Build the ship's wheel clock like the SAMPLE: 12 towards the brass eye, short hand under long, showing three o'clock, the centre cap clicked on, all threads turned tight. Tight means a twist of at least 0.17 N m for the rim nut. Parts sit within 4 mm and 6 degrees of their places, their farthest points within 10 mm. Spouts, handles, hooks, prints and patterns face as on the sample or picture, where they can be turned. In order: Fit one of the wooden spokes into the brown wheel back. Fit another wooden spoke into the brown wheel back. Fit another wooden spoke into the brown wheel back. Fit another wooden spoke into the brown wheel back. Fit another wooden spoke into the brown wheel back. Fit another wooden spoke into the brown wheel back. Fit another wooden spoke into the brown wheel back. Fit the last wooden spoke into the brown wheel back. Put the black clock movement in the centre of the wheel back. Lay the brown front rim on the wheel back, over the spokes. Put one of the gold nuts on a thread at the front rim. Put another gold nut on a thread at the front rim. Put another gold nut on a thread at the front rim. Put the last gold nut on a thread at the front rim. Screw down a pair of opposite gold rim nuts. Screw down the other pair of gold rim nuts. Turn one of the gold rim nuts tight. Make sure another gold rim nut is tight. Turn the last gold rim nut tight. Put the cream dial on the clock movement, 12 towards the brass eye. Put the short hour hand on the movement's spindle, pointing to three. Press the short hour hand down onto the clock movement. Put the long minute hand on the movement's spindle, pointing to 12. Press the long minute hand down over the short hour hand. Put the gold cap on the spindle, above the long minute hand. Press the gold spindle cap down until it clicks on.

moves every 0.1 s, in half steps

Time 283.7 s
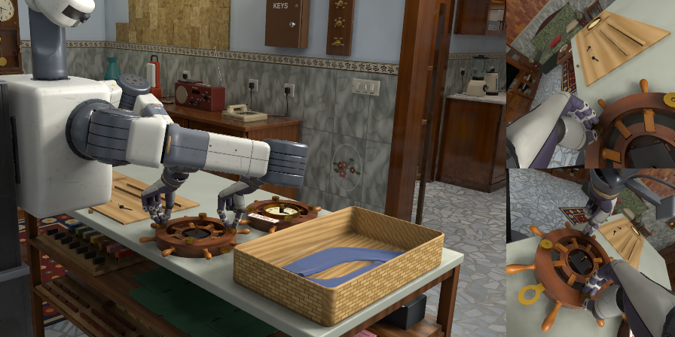C515 R489633617500600499412500547007t515536624i523555624m507560626r490541566l479539559e519567531 L440633621501600500579500439006t514464625i524442626m506445624r490460566l478461560e413550658

Ri502513504 L500518503500524503500t500504500
R503514505i502513504m500494498 L502518504499508502500t500503500m502482507
Rt500499500i502514504m499493497 Li499501499
Rm499493497 Lt501499500m501481507
R505510504498506499500i503516504m499493497 L502510504t501497500m501480508
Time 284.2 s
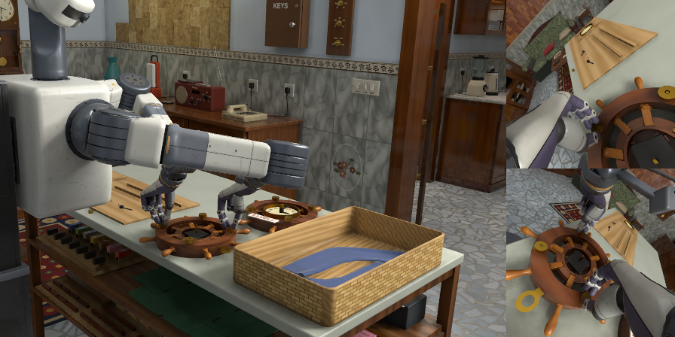C515 R489633617499600500417499555013t516535624i525566628m506560626r490541566l479539559e519567528 L440633621500600500573500431010t514468625i524442625m506445624r490460566l478461560e413550658

R506498505498510499500i501504501m500493497 L502492504e503484497
R505490504499516502500t499501500i499492498m500493497 L499474504502490501500t501497500m501480508e497478500
R504484501499522502500i498490497e505480484 L496460505502464501500m501484505e487482510
R501484498500522500500i499493498m500499500e504482485 L493450505500440500500t501510500i500489501m499499496e474486520
Rm500504502 L488446511500424500500t500522500i500478501m499493494e465484528
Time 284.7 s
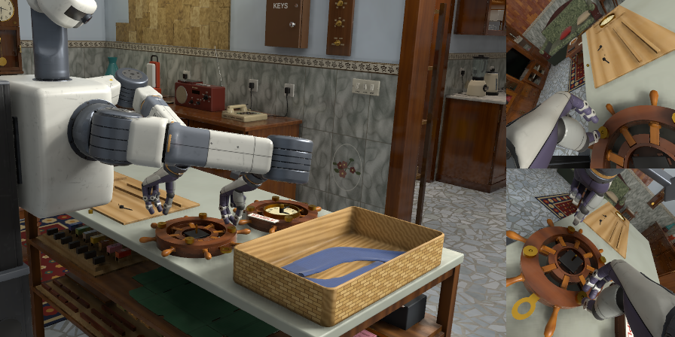C515 R490631617500600499425500566005t515536624i524559626m506553623r490541566l479539559e520564526 L440626622500600500586500449019t515466625i524441625m507425631r490460566l478461560e410546660

L479456516500422500500t500532500i500470501m499483495e456488532
Rm500503501 L474464526500420500500t500533499i500465499m500471497e443488539
L468472530500420500500t501524499i500475499m500476499e432494543
L462480534500420500500t500516498e420498546
L458488533499422502500i500495498e414500543
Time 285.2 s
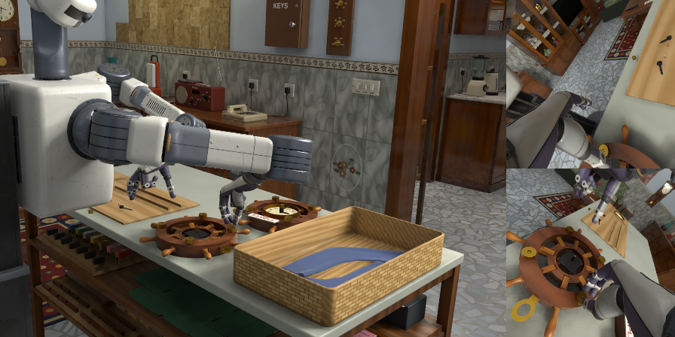C515 R490631617500600499426500567007t515536624i524558626m506557625r490541566l479539559e520564525 L433617628500600500599500515096t515509624i524397625m506395626r490460566l478461560e395543669

L457494535499420502500t500503499e406498540
L458496536500420500500
L458500536500420500500
L457500535500420500500
R500500500 L457502535500420500500e384502517
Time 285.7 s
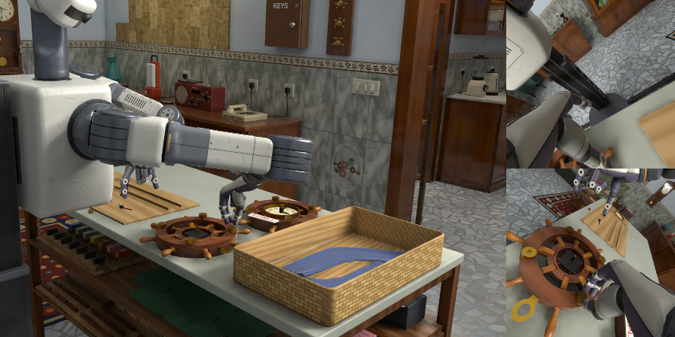C515 R490631617500600499426500567007t515536624i524558626m506557625r490541566l479539559e520564525 L421616637500600500560500580096t515512623i524399626m506394626r490460566l478461560e369544678

L457500535500420500500e377500509
L458500536500420500500e379506500
L458500536500422500500e378508492
L458502536500422500500e379508482
L458502536500420500500
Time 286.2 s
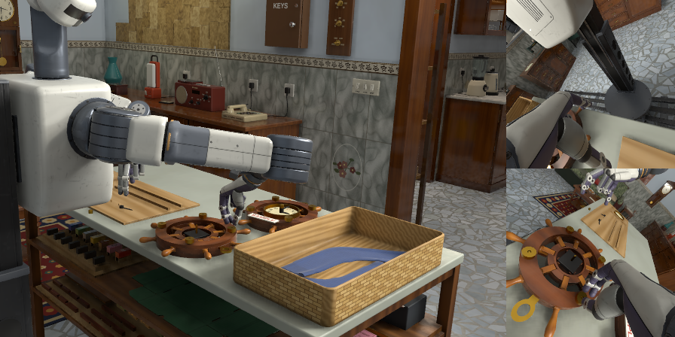C515 R490631617500600499426500567007t515536624i524558626m506557625r490541566l479539559e520564525 L410616646500600500495500600096t515512623i524399626m506394626r490460566l478461560e338545676

L460500534500420500500
L458498533500422500500
L459500531500426500500
L465500528500434500500
L475500521502452501500
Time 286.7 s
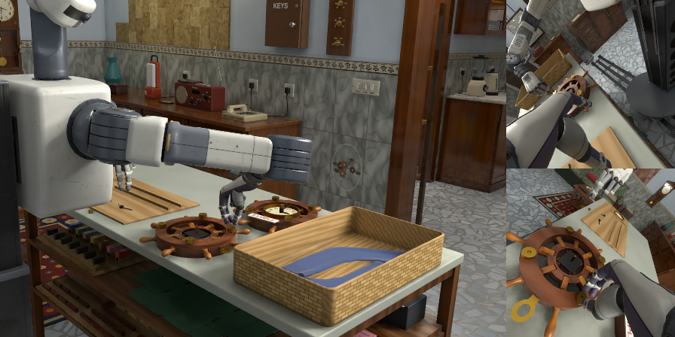C515 R490630617500600499426500567007t515536624i524558626m506557625r490541566l479539559e520564525 L400616653500600500436500577096t515512623i524399626m506394626r490460566l478461560e311550665

L487500513502472501500
L495502506500488500500
hold
hold
hold
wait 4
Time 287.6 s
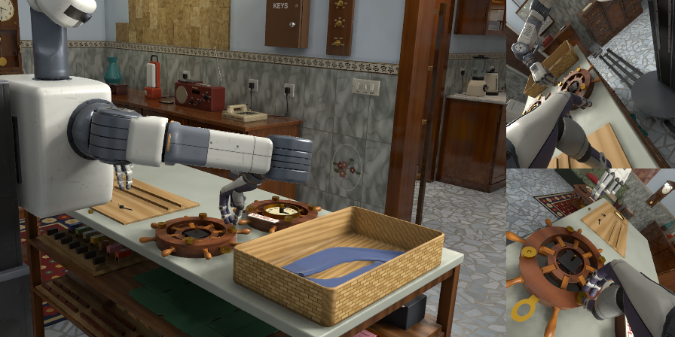C515 R490631617500600499426500567007t515536624i524558626m506557625r490541566l479539559e520564525 L399616655500600500430500571096t515512623i524399626m506394626r490460566l478461560e306552662

hold
R500506497
R501514496
R501518496
R501518498503502500500
R500516500503512500500
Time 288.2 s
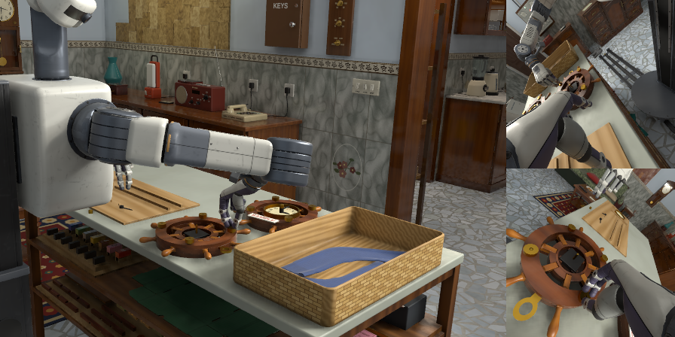C515 R490633617500600500426500567006t515536624i524558626m506557624r490541566l479539559e520565525 L399616655500600500430500571096t515512623i524399626m506394626r490460566l478461560e306552662

R501516498500524500500
R501516498497532500500m500502502
R501516498497534500500t501500500
R501516498499534502500m500503503e503484490
R501516496499532502500i499500500
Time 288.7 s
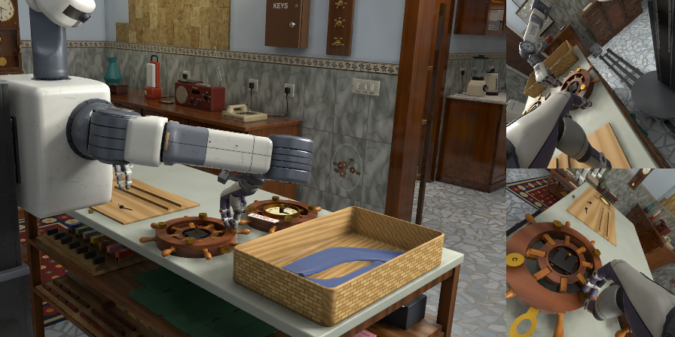C515 R490633617500600501444499583006t513535624i524558626m506555624r490541566l479539559e521563522 L399616654500600500430500571096t515512623i524399626m506394626r490460566l478461560e306552662

R501516496499522502500m500505503
Rt503500501
hold
Ri501500500m501506504
Rt504500500
hold
Rt504500500m500507504
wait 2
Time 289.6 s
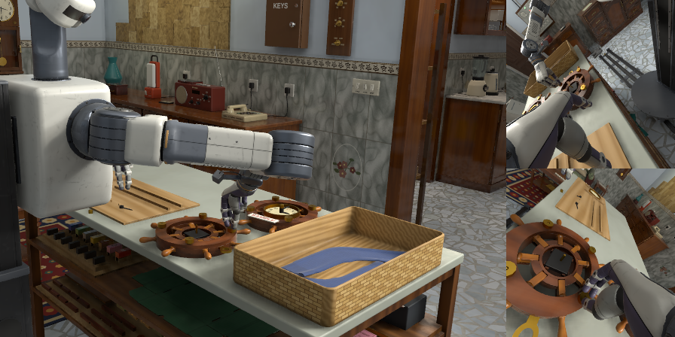C515 R490633617500600502452498588006t515536624i524558626m506556624r490541566l479539559e521561521 L399616654500600500430500571096t515512623i524399626m506394626r490460566l478461560e306552662

Rm500508504
R503518497497504500500
R504526495496516499500m500509504
R502534494496530499500
R503542493496538502500
R502548491496540502500m501509505
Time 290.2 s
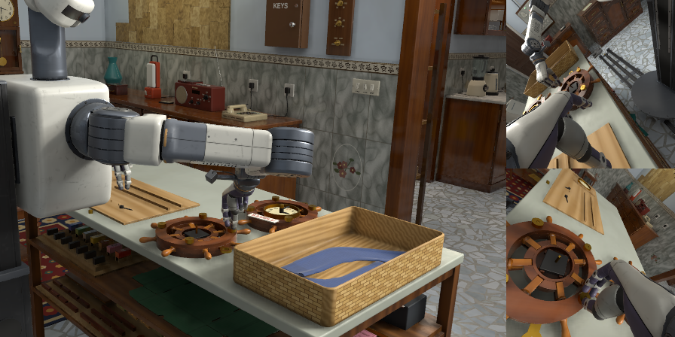C515 R490633617501600502467498594007t514536624i524558626m506557624r490541566l479539559e521560520 L398616654500600500430500571096t515512623i524399626m506394626r490460566l478461560e306552662

R502548491495540503500
R502548491495542503500t505500501i499500500
R502548491495542503500m500509506 L506502505
R502548491495542503500t508500501
R502548491495542503500m500509506e495536503
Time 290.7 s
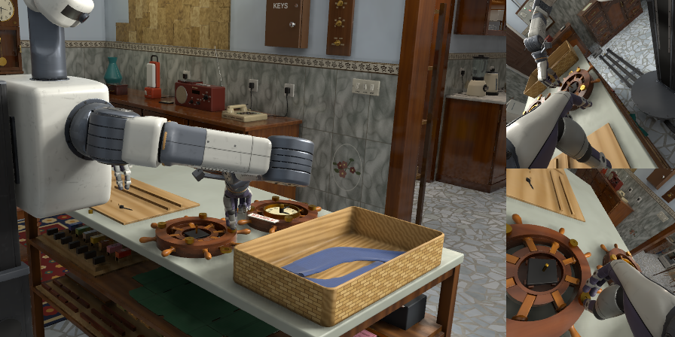C515 R490633617501600503500497600007t511536624i523558626m506558624r490541566l479539559e521564518 L398616654500600500430500571096t515512623i524399626m506394626r490460566l478461560e306552662

R502548491493542505500t510500500e492538509
R500548490493542505500t511501500i501500500m500510506e492540509
R500548490495540503500t512501500
R500548490495528503500t513501500m500510507
Rt514501500
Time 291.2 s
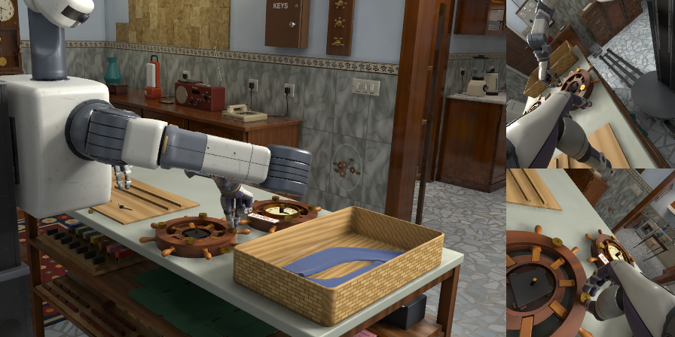C515 R490633617502600503530496595007t510535624i524558626m506558624r490541566l479539559e520569520 L398616654500600500430500571096t515512623i524399626m506394626r490460566l478461560e306552662

Rt515502500
Rt516502500
Rt517503500m500511507
Rm500511507
hold
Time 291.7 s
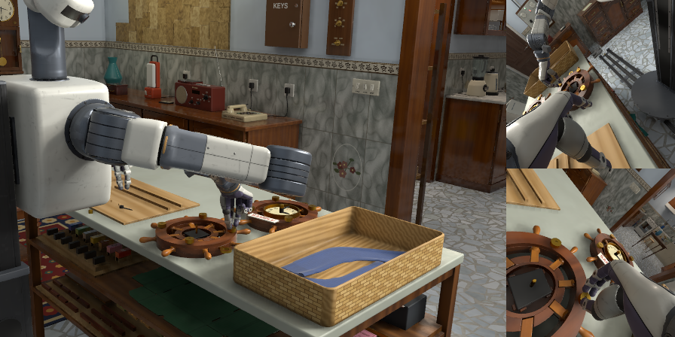C515 R490633617502600503531497595008t517534625i524558626m506558625r490541566l479539559e520569521 L398616654500600500430500571096t515512623i524399626m506394626r490460566l478461560e306552662

hold
Rt508504499
Rt504503500
Rm500513508
R498550486493512505500t498501500
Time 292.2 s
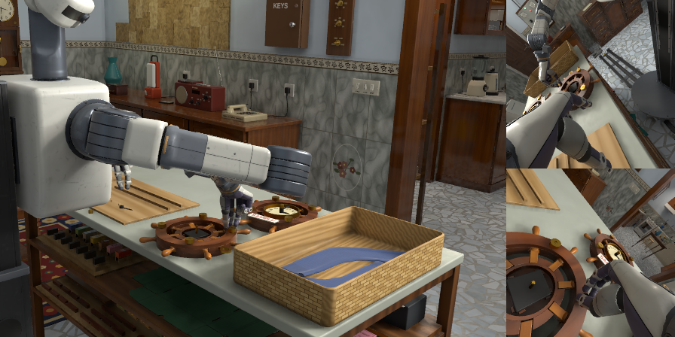C515 R490633618502600503531496595004t528537624i524558626m506555624r490541566l479539559e520569521 L398616654500600500430500571096t515512623i524399626m506394626r490460566l478461560e306552662

R498554486492522507500t496500500
R498554486492530507500t494499500m501514508
R498554486492526507500t493499500m501515508
Rt492500500
R500554484t490500500
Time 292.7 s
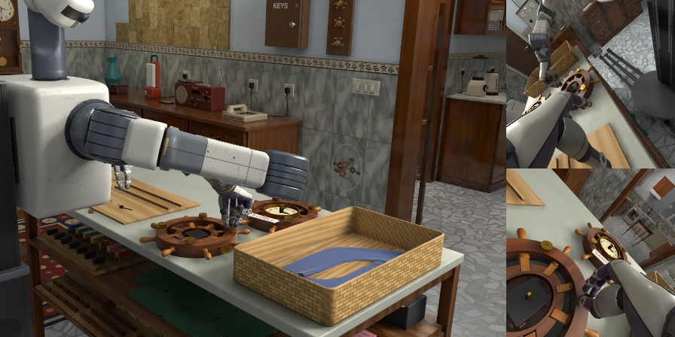C515 R490634618503600504547495588006t524536625i524558626m506556623r490541566l479539559e519573523 L398616654500600500430500571096t515512623i524399626m506394626r490460566l478461560e306552662

Rt489501500m502515509
R506504502500500500500t487501500
Rt485501499
Rt486502498
Rm499493497
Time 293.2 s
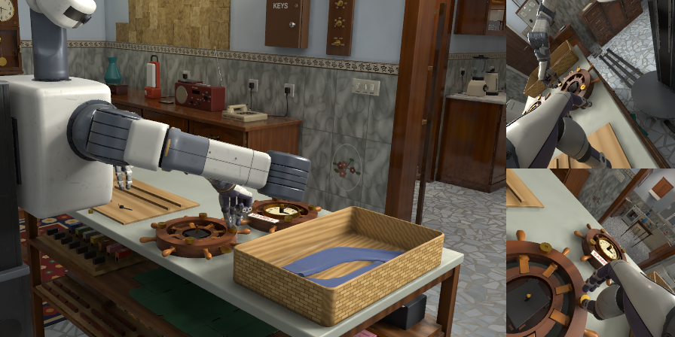C515 R490633619502600504547495588015t513534625i524558626m508571632r490541566l479539559e519572523 L399616654500600500430500571096t515512623i524399626m506394626r490460566l478461560e306552662

Rm499488494
Rt496504498m499490494
R508522496499502502500t498503499
R506536492495506503500t500504499
R506550487492510504500m500499500
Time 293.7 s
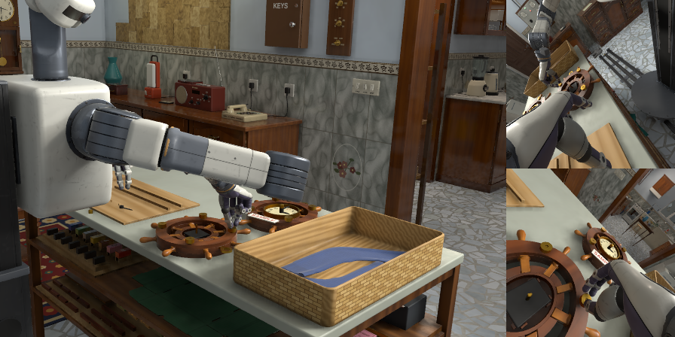C515 R489633618501600503548496588007t510536623i524558626m506558625r490541566l479539559e519573523 L399616654500600500430500571096t515512623i524399626m506394626r490460566l478461560e306552662

R507564485492510504500t502502500
R507568485492516504500t503501501
R507568485493526505500t505502501e491532508
R507566485493524505500t506501501
Rt507502501m499497503
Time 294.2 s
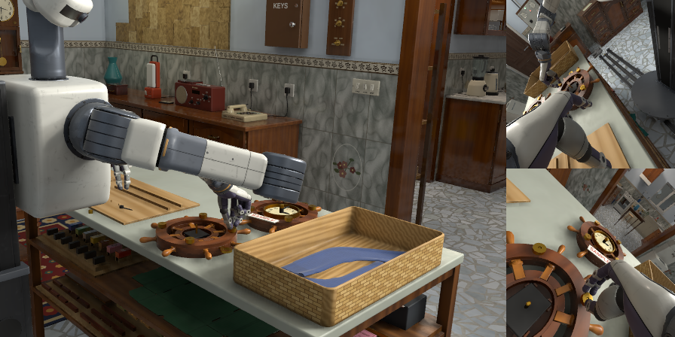C515 R489634618502600503560497580008t508536623i524558626m507560623r490541566l479539559e518574526 L398616654500600500430500571096t515512623i524399626m506394626r490460566l478461560e306552662

Rt509502501
Rt511502501m499496503
Rt512502501
Rt513502501
Rt514502501
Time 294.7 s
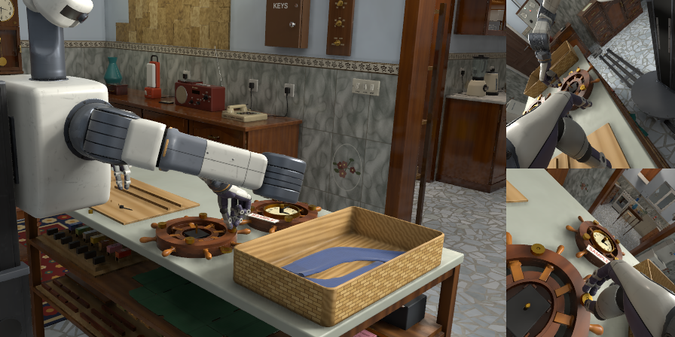C515 R489633618502600503560496580008t509536624i524558626m507559624r490541566l479539559e518575526 L398616654500600500430500571096t515512623i524399626m506394626r490460566l478461560e306552662

Rt515502500m498496503
Rt516502500
Rt516503500m498496504
R504562483t517504500
R503550487t517504499
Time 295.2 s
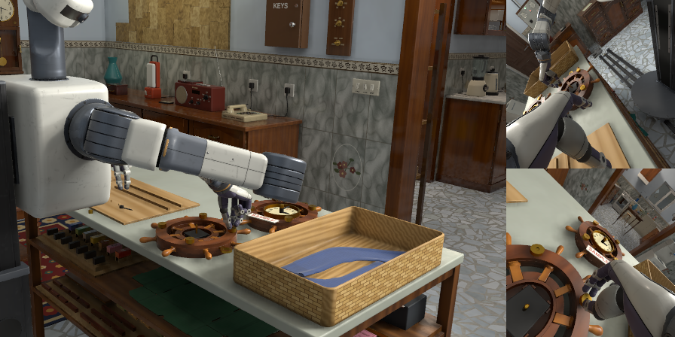C515 R490633618502600503560496580009t513534625i524558626m506557625r490541566l479539559e518574526 L398616654500600500430500571096t515512623i524399626m506394626r490460566l478461560e306552662

R502538488t516505498
R501524493t508505498
R498512490t493500500m500501504
R496502492t488498501m500505505
R498498493t489497501m500506504
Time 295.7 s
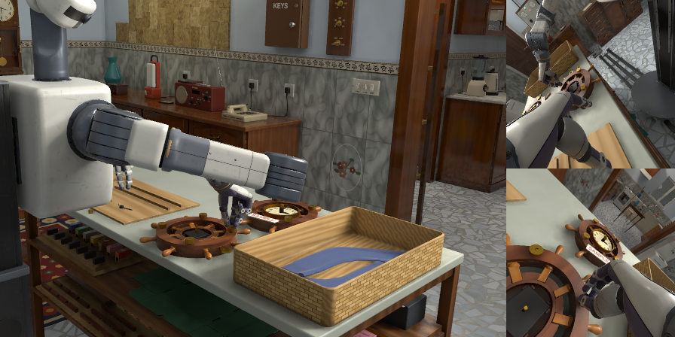C515 R490633618501600500561499579002t523538624i524558626m505553626r490541566l479539559e518574527 L399616655500600500430500571096t515512623i524399626m506394626r490460566l478461560e306552662

R500496497m500506502
R501494498499498502500t498499500m501506501
R498492496500488500500m501505500
R492492491500474500500m501500497e506482479
R483496486500452500500m500498497e510476462
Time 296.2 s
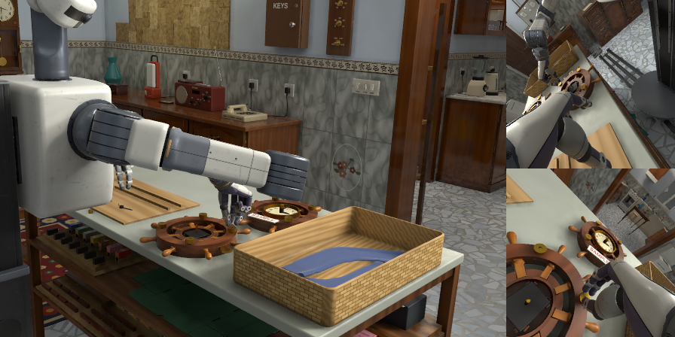C515 R489631617500600499557501582008t515536624i524558626m506560628r490541566l479539559e519572525 L399616655500600500430500571096t515512623i524399626m506394626r490460566l478461560e306552662

R477496481502434501500e509472453
R473500476500426503500e508472452
R472498475500422503500e507470457
R472500475499418502500e507462469
R472500475500418500500
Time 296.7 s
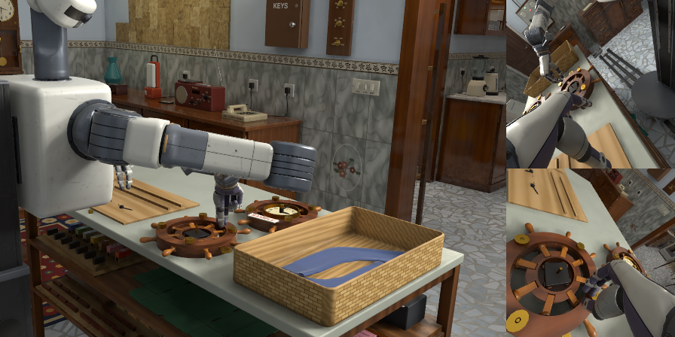C515 R482630611500600499495501600007t515536624i524558626m506558626r490541566l479539559e521564515 L399616655500600500430500571096t515512623i524399626m506394626r490460566l478461560e306552662

R473500476502420501500
R470500476500420503500
R472500477500420503500
R472500477502418501500
R472502475502418501500
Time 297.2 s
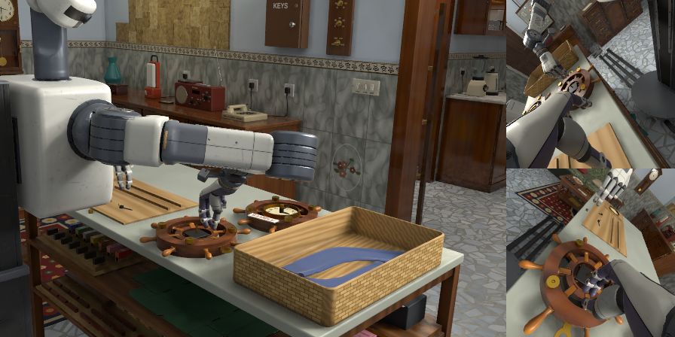C515 R476630606500600499438500578007t515536624i524558626m506558626r490541566l479539559e521560516 L399616655500600500430500571096t515512623i524399626m506394626r490460566l478461560e306552662

R470500473500418500500
R469500475500418500500e496514543
R470500476500418500500e494512552
R470502476499418502500e494510552
R473502476499420502500e491508559
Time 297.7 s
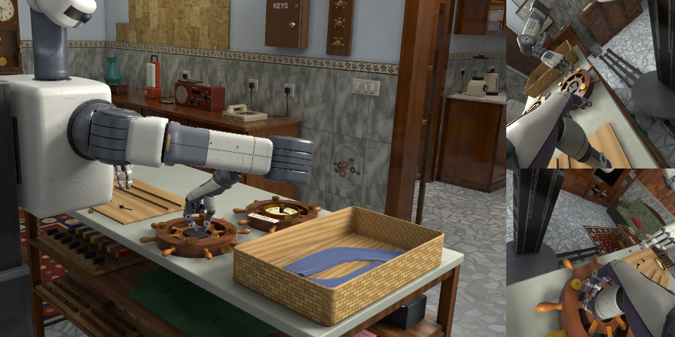C515 R468630599500600499401500512007t515536624i524558626m506558626r490541566l479539559e520564525 L399616655500600500430500571096t515512623i524399626m506394626r490460566l478461560e306552662

R475502477500422500500e490504556
R478504480500430500500e490504551
R484508487500448500500e490506541
R492510494500468500500e492504529
R498506499500484500500
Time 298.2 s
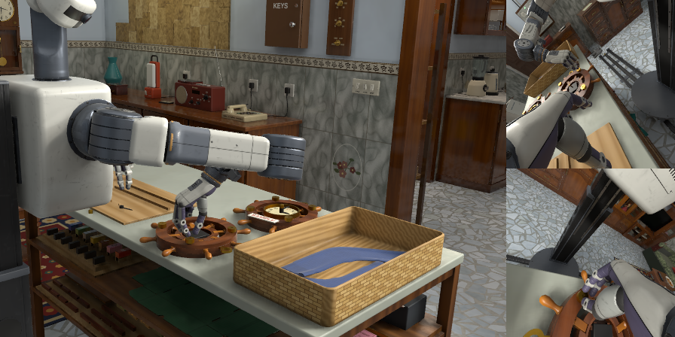C515 R464631595500600500407499463007t515536624i524558626m506558626r490541566l479539559e518565536 L399616655500600500430500571096t515512623i524399626m506394626r490460566l478461560e306552662

hold
hold
hold
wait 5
R498506499
R496510499
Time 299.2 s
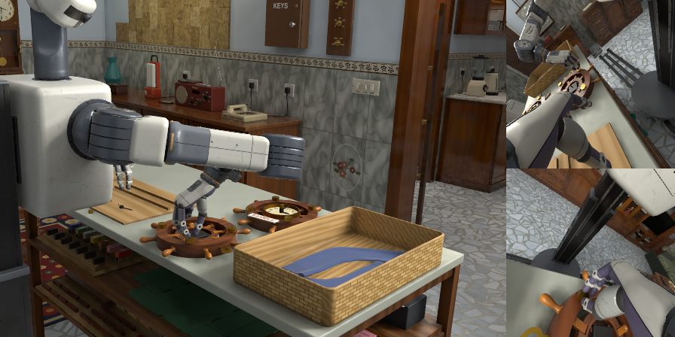C515 R464632594500600500409499459007t515536624i524558626m506558626r490541566l479539559e517566537 L399616655500600500430500571096t515512623i524399626m506394626r490460566l478461560e306552662

R497514497
R498516499501502498500
R500516500501512498500
R503518500501524498500
R504518501498532499500
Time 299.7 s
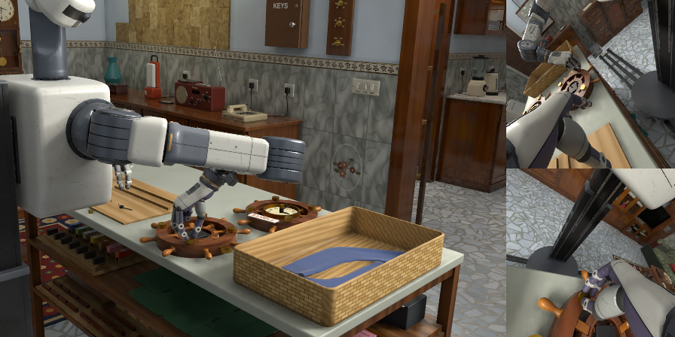C515 R463633594500600501405500469007t515536624i524558626m506557624r490541566l479539559e518567535 L399616654500600500430500571096t515512623i524399626m506394626r490460566l478461560e306552662

R504518501498534499500
R504518501498536499500m501502502
R506518499500532500500i499500500m501502503e505502471
R506518499499522502500
hold
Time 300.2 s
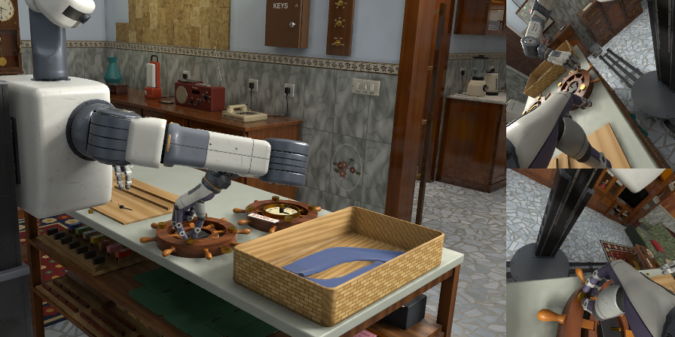C515 R463633594500600500400500492007t515535624i523558626m507557624r490541566l479539559e519567529 L399616654500600500430500571096t515512623i524399626m506394626r490460566l478461560e306552662

Rm500503503
hold
Rm500503504
Rm500504504
Ri501500500
R506518499t501501501m500505504
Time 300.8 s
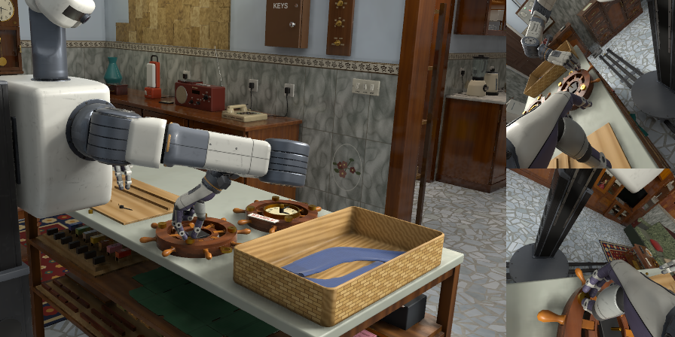C515 R463633594499600500400499492006t514536625i524558626m506556624r490541566l479539559e519567528 L399616654500600500430500571096t515512623i524399626m506394626r490460566l478461560e306552662

hold
Rt501501500m500506504
R506520499498504499500m500506504
R506528499498516499500
R507538498498530499500
R510548498498538499500m500507505
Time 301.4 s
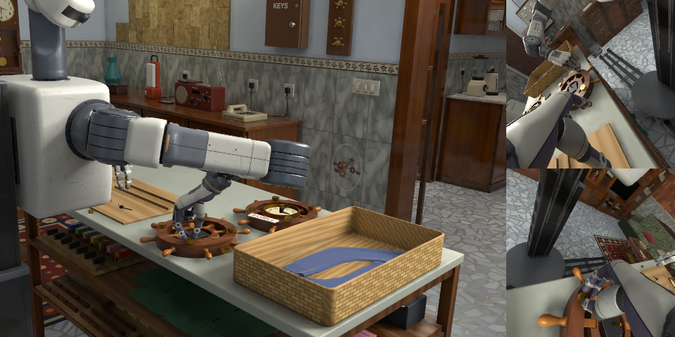C515 R462633594500600501400499505006t514535625i524558625m506556624r490541566l479539559e520567526 L399616654500600500430500571096t515512623i524399626m506394626r490460566l478461560e306552662

R510554498497540497500t502501500m500508505
R511556496496540499500m500508506
R511556496494540501500e500512472
R511556496496542502500i499500500m500509507e500508472
R509556495494540501500t504502500e499512476
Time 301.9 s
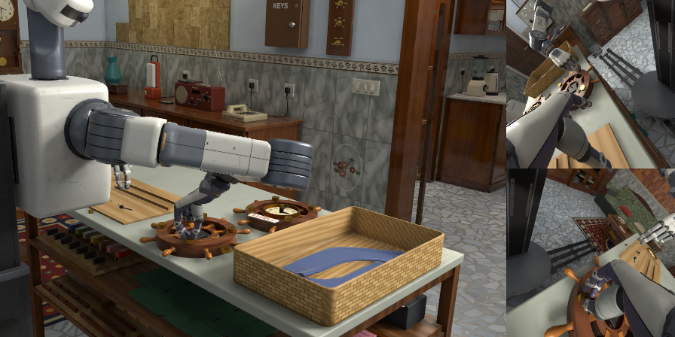C515 R463633594501600503408500538007t513535624i524558625m506556623r490541566l479539559e521565518 L398616654500600500430500571096t515512623i524399626m506394626r490460566l478461560e306552662

R509556495494542501500m501510507e498516478
R506504505499498502500e500498503
Rt506502501m501511508e500502510 L508502506
L506502505
Rt499499500m500498498
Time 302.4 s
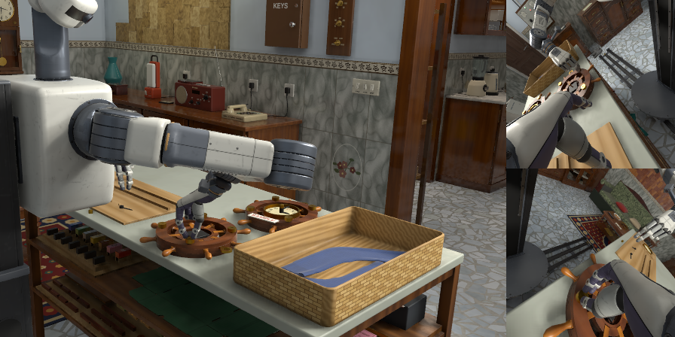C515 R463633595500600502408499540010t517537625i523557625m507566631r490541566l479539559e521565516 L399616655500600500430500571096t515512623i524399626m506394626r490460566l478461560e306552662

Ri501501500m499492495
Rt498499499m499493495
hold
R501506498
R500506497m500499499
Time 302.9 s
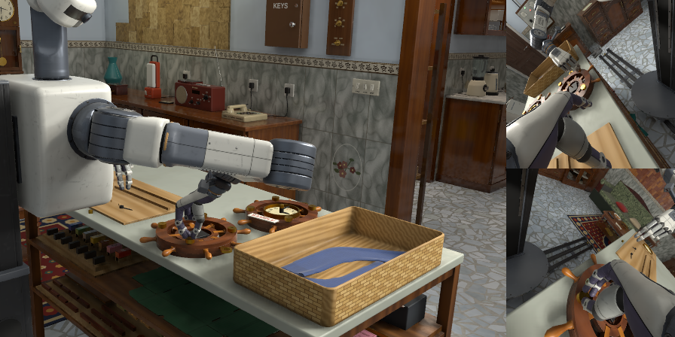C515 R463633595500600502409499540007t516536624i524557625m506558625r490541566l479539559e521565516 L399616655500600500430500571096t515512623i524399626m506394626r490460566l478461560e306552662

R498500496t500504499i499499500m500497499r500500499l500500499
R500494497t501509497i499496499m500495498r500500497l501500497
R500488497t501512496i499495498m500494497
R498484499t501509498i500497499m500495498r500500497l501501497
R498488499t499494503i501504502m500503502r500500502l500500502
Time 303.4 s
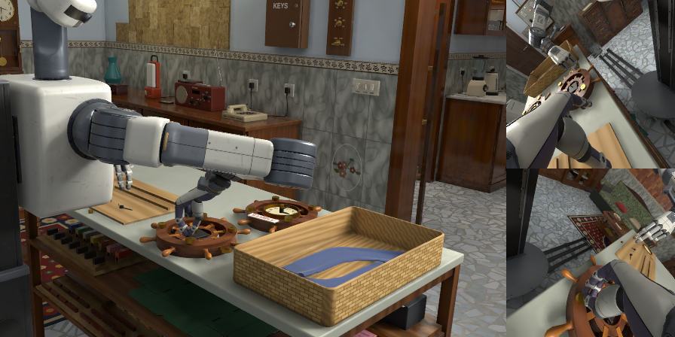C515 R463631594500600502409499540000t516543622i523554624m506554623r490540563l479539556e521564516 L399616655500600500430500571096t515512623i524399626m506394626r490460566l478461560e306552662

Rr500500502l500500502
R502500501
Rr500500501l500500502
Rm500501500r500500501l500500501
Rl500500501
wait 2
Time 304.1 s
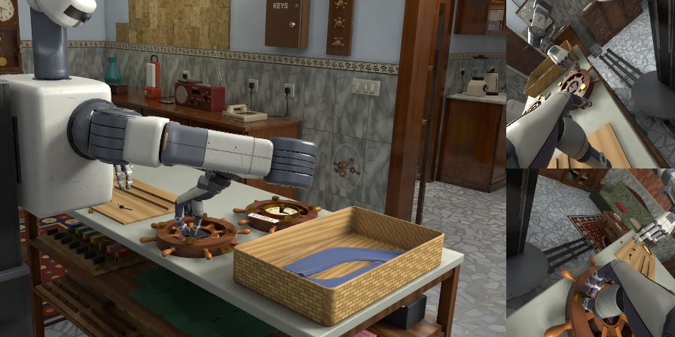C515 R463631594500600502409499540007t515536625i524558626m506558625r490540566l479539560e521563516 L399616655500600500430500571096t515512623i524399626m506394626r490460566l478461560e306552662

hold
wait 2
R500500500500490500500
R500500500500480500500
R500500500500462500500
R502500501498448499500
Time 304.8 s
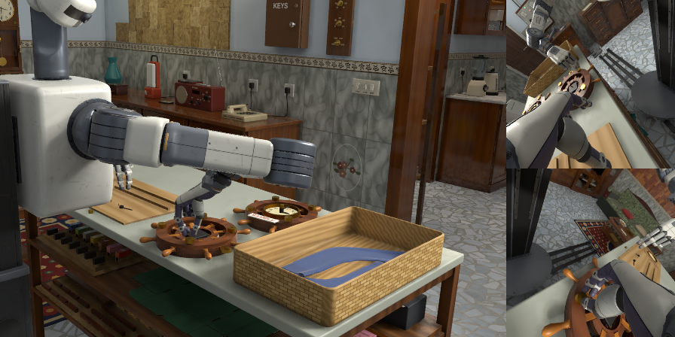C515 R463631594500600502404499528007t515536625i524558626m506558625r490540566l479539560e521564518 L399616655500600500430500571096t515512623i524399626m506394626r490460566l478461560e306552662

R500500503498434499500e494502565
R500500503497430500500
R499498502497432500500
R500498500498438499500
R500498500500452497500
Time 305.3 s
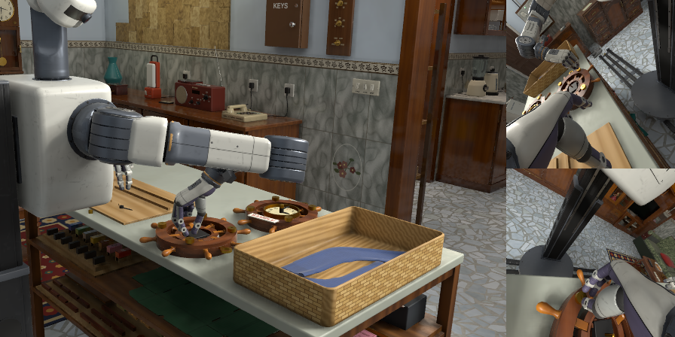C515 R463630595499600501404500472007t515536625i524558626m506558625r490540566l479539560e519565533 L399616655500600500430500571096t515512623i524399626m506394626r490460566l478461560e306552662

R502500501498470499500
R502500501498486499500
hold
hold
R498500499500500500500
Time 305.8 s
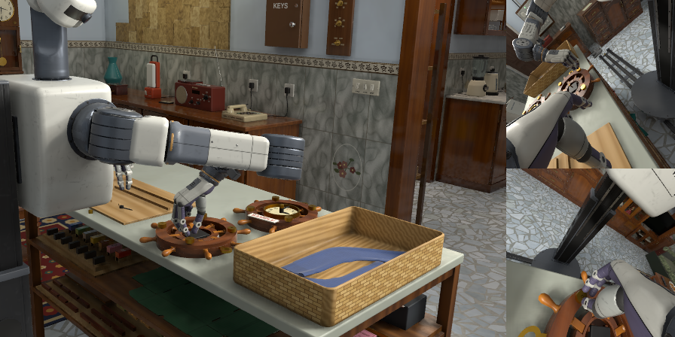C515 R463630595500600500409500459007t515536625i524558626m506558625r490540566l479539560e517566537 L399616655500600500430500571096t515512623i524399626m506394626r490460566l478461560e306552662

hold
hold
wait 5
R501508498e501496498
R503516497
R503520497
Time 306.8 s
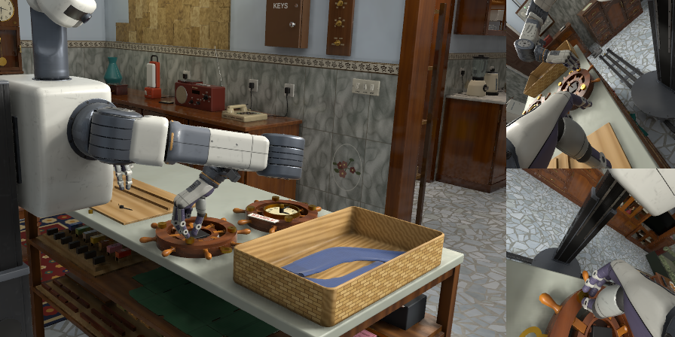C515 R463632594500600500409500459007t515536625i524558626m506558625r490540566l479539560e517565537 L399616655500600500430500571096t515512623i524399626m506394626r490460566l478461560e306552662

R500520497500502500500
R500516500500512500500
R502518501500524500500
R502518501500532500500t501500499
R502518501500534500500i500501500
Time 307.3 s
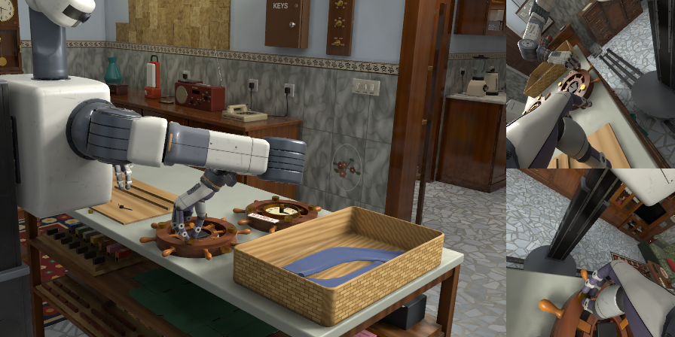C515 R463633594500600501404500474005t514536624i524556625m506557624r490540566l479539560e518567534 L399616654500600500430500571096t515512623i524399626m506394626r490460566l478461560e306552662

R503516503500536500500i500502500m500502502
R503516503500534500500i500503500e505500471
R506516502498522499500i500504501m500502503
R506516502498510499500t503501500
Ri500500501
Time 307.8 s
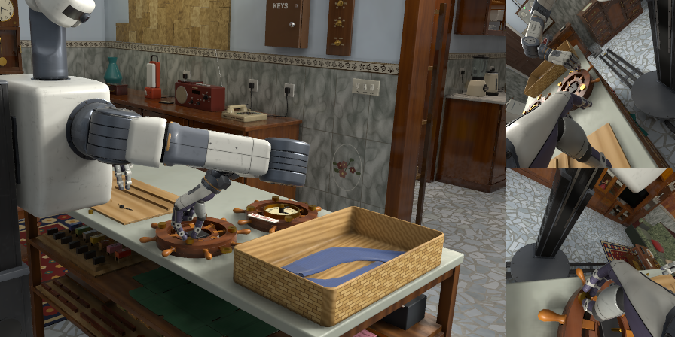C515 R463633594500600500400500492008t514535624i523559626m506557624r490540566l479539560e519566528 L399616654500600500430500571096t515512623i524399626m506394626r490460566l478461560e306552662

Ri500499500
Rt504501501m500502504
Rt504502501m500503504
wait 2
Rt503502499
hold
R506522502498506499500m499504504
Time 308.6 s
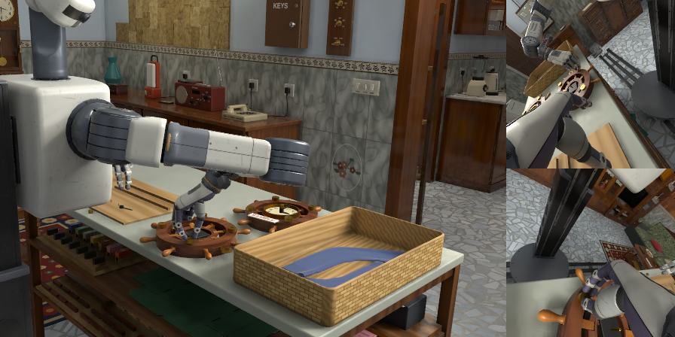C515 R463633594500600501400500492008t516535625i523558626m507557625r490540566l479539560e519566528 L399616654500600500430500571096t515512623i524399626m506394626r490460566l478461560e306552662

R509530502498520499500t502503499
R509538502498534499500
R512548502498540499500m500505504
R513552503498542499500
R514554501496542499500t503505499m500506505
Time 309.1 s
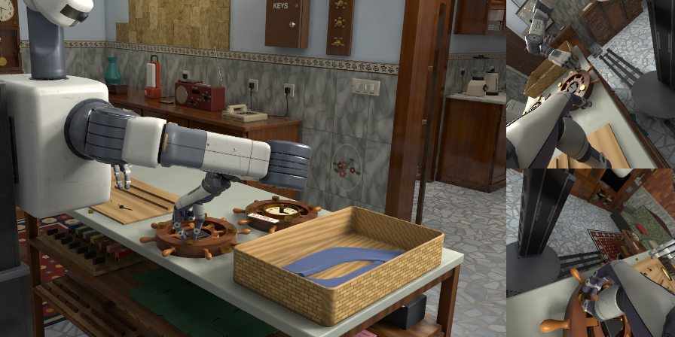C515 R462633594500600502401499516009t514534624i523558626m507557624r490540566l479539560e520567522 L398616654500600500430500571096t515512623i524399626m506394626r490460566l478461560e306552662

R514552501496542499500t504505499e500508474
R513552500496542499500m499505506
R513552500496542499500t506506499
R516552500494542501500
R517552498494542501500t508507500m499505507
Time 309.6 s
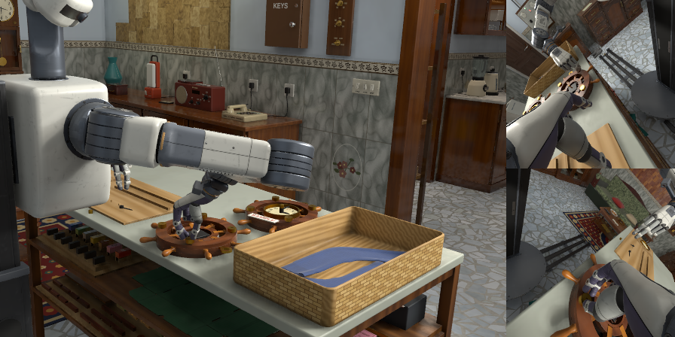C515 R463634594501600503413500549008t513537623i524559626m506561627r490540566l479539560e521565514 L398616654500600500430500571096t515512623i524399626m506394626r490460566l478461560e306552662

R510550498495542503500t508504501
R504548498496534502500i499496499m500498500
R503548500496520502500t509500502i498494499
R503550497495508503500t510499502i498493498m500497498
R505504507499500502500t511498502i498491498m500496498
